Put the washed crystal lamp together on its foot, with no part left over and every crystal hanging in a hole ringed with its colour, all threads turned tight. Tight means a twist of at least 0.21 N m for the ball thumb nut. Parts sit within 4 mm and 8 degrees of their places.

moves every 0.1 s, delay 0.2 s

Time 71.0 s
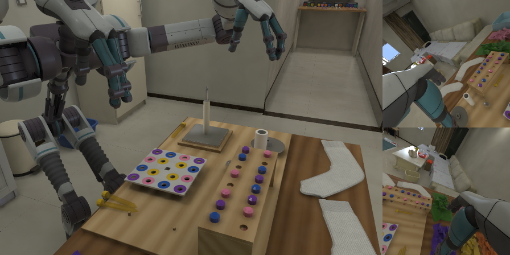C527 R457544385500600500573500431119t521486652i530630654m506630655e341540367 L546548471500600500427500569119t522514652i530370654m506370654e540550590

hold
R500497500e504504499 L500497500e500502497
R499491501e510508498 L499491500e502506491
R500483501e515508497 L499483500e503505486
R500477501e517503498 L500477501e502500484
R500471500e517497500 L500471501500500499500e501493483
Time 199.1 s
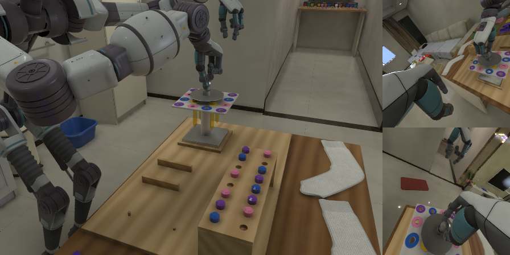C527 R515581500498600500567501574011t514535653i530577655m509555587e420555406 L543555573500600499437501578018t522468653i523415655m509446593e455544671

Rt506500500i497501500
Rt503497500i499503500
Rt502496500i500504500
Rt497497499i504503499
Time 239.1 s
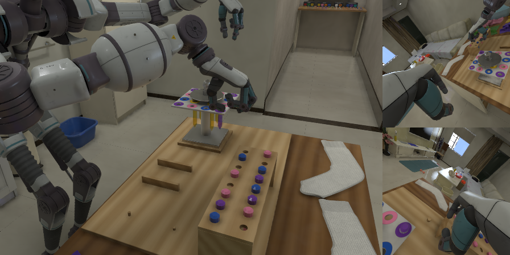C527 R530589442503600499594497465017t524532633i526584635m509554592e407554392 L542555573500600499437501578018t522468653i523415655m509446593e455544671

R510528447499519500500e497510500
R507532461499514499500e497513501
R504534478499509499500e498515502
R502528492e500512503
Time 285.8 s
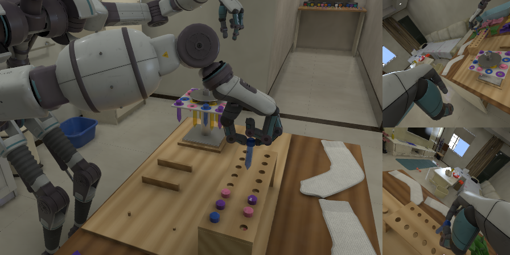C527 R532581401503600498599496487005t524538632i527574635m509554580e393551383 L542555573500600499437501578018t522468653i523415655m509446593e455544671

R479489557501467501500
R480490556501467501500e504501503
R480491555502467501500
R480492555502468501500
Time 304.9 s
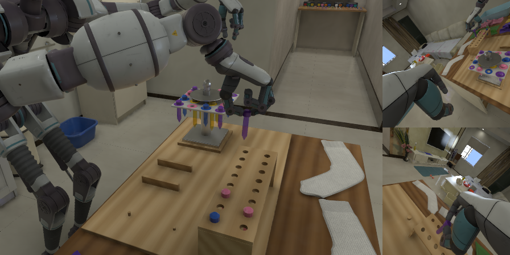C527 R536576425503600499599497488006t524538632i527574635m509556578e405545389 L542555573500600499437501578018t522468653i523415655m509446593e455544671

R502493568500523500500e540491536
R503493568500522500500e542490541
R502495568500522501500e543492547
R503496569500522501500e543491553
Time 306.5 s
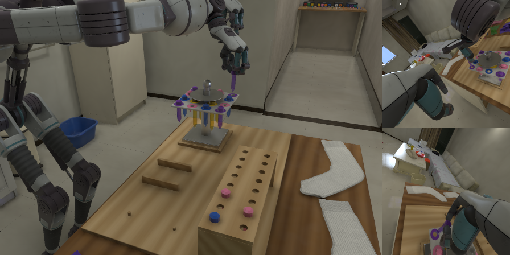C527 R539578509502600496552496415006t524538632i527574635m509556578e446525449 L543555573500600499437501578018t522468653i523415655m509446593e455544671

hold
R500506501499500500500
R499512501498500499500
R499522501498500499500
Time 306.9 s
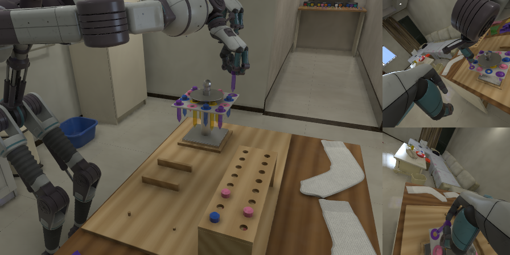C527 R539578509502600496552496415006t524538632i527574635m509556578e446525449 L542555574500600499437501578018t522468653i523415655m509446593e455544671

R500529501e501514501
R500535501e501517501
R500533500e501516501
R500526500
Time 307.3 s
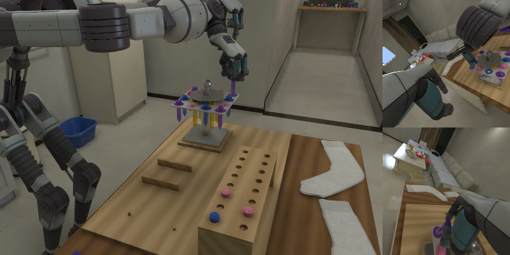C527 R539587509503600494552494415006t524538632i527574635m509556578e447530450 L542555573500600499437501578018t522468653i523415655m509446593e455544671

R500517500
R499508501
hold
hold
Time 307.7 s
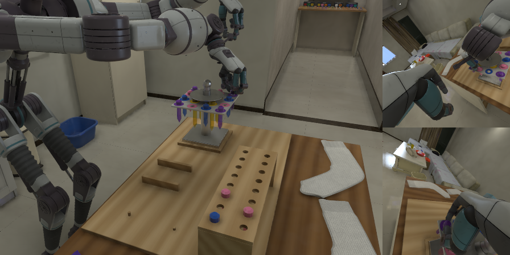C527 R539597509503600494552494415006t524538632i527574635m509556578e447535450 L542555573500600499437501578018t522468653i523415655m509446593e455544671

hold
R500499500t501503499i501497498
Rt500500499i500499500
R500498500t500499500i500501500
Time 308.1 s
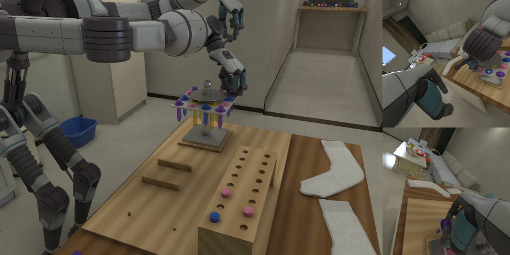C527 R539597509503600494552494415006t524538632i527574635m509556578e447535450 L542555573500600499437501578018t522468653i523415655m509446593e455544671

R500497500
R500491500t500499500i500501500
R500484499t500498500i500501500
R499478492500498500500t500495500i499505500m500500501
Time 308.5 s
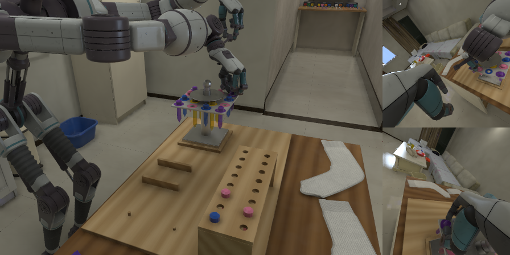C527 R539596509503600494552494415009t524537633i527576635m509556578e447534450 L542555573500600499437501578018t522468653i523415655m509446593e455544671

R497476481500495500500t500493500i499509499m500499506e492482477
R495481461500489500500t500496501i499507500m500500507e484483456
R492488444500485500500t500500501m500500507e474488438
R491497432501482501500m500500507e466495429
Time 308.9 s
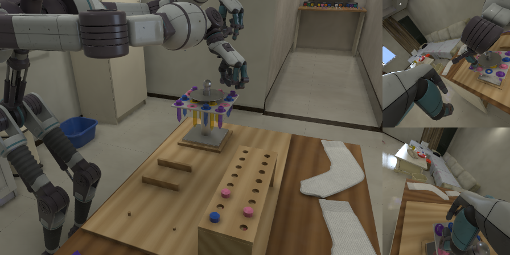C527 R538587505503600494556493417017t524531633i526582635m509555582e444528441 L543555574500600499437501578018t522468653i523415655m509446593e455544671

R490499430501480501500m500499506e459498427
R490502431501478501500m500499505e455500431
R490504433501478501500m499499503e452505435
R491503433501478500500e450506441
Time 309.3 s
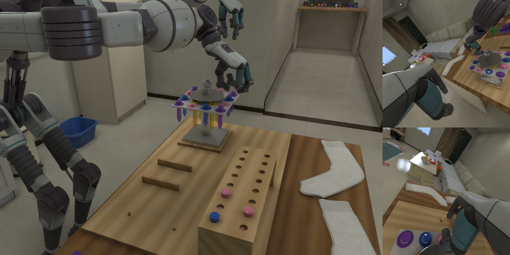C527 R534586479504600495576494435017t524532634i526584635m509555590e429527413 L542555573500600499437501578018t522468653i523415655m509446593e455544671

R490507432501477501500m500500501e447509445
R491504431501476500500e448506452
R490507431501476501500e449508458
R490509431501477500500e452510464
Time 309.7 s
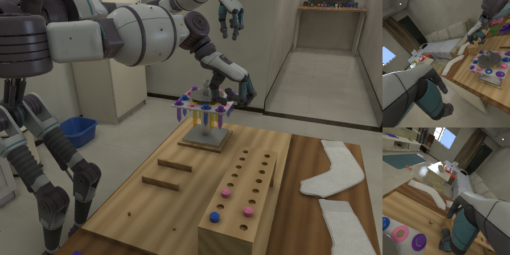C527 R530587452504600497592495462016t524532634i526584635m508554592e409529392 L543555573500600499437501578018t522468653i523415655m509446593e455544671

R491509431501477500500e456510470
R491511432501477501500e463511477
R492511432501478501500e470512483
R492512433501479500500e475515487
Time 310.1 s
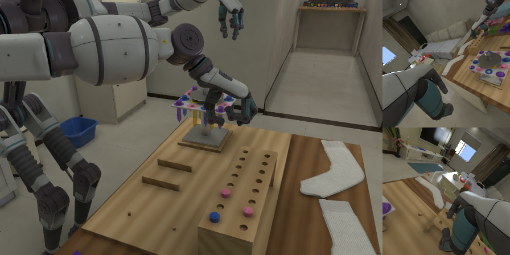C527 R526591425504600498600496493016t524532634i526584635m509554593e391533380 L542555573500600499437501578018t522468653i523415655m509446593e455544671

R491515433501480500500e482519491
R491517436500481501500e488520495
R492519441500483501500e495519499
R494524457500487501500
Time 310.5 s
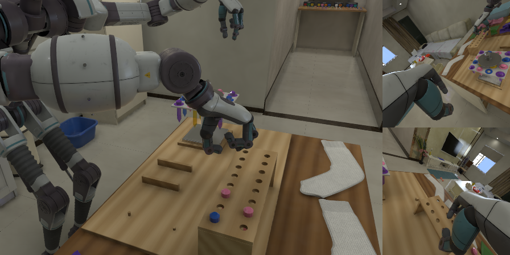C527 R522596399503600501597497522016t524532634i526584635m509554593e383539376 L542555573500600499437501578018t522468653i523415655m509446593e455544671

R497525474500491500500
R498525490
R499520496
R500511500
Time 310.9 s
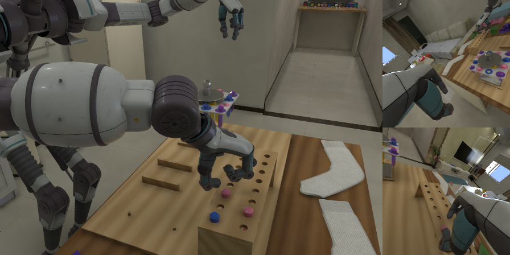C527 R520605383503600502592497538016t524532634i526584635m509554593e384547377 L542555573500600499437501578018t522468653i523415655m509446593e455544671

hold
hold
hold
Rt500503500i500496500
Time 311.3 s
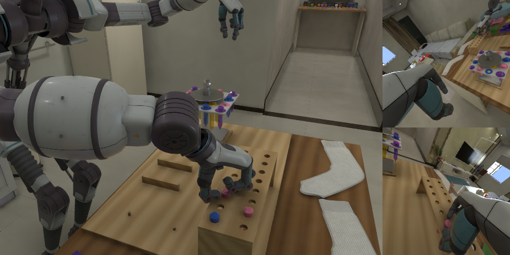C527 R520609383503600501592497538016t524532634i526584635m509554593e384548377 L542555573500600499437501578018t522468653i523415655m509446593e455544671

Rt500505500i500495500
Ri500495500
Ri500495500
Ri501495500
Rt500501500i501495500
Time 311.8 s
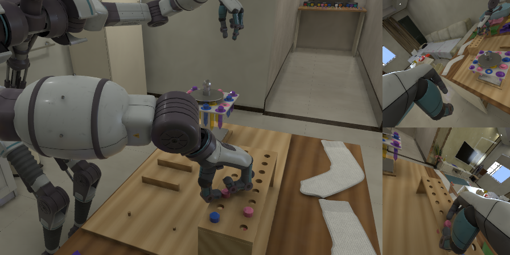C527 R520609383503600501592497538010t524536634i526579635m509554593e384548377 L542555573500600499437501578018t522468653i523415655m509446593e455544671

Rt500502500i500498500
Rt500500499i500498499
Rt501503498i501496498m500500497
Rt501505497i501494497m500499496
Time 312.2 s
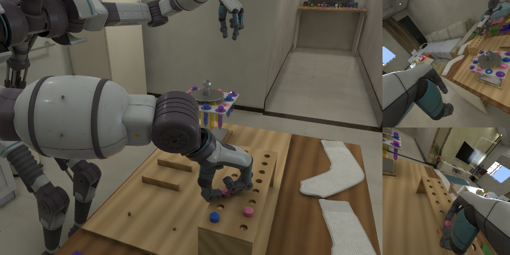C527 R520609383503600501592497538007t524537634i527576636m509554593e384548377 L542555573500600499437501578018t522468653i523415655m509446593e455544671

R500496500
R500487500t501507498i501493498m500500496
R500471500m500500496e500485498
R500456500m500500496e500479498
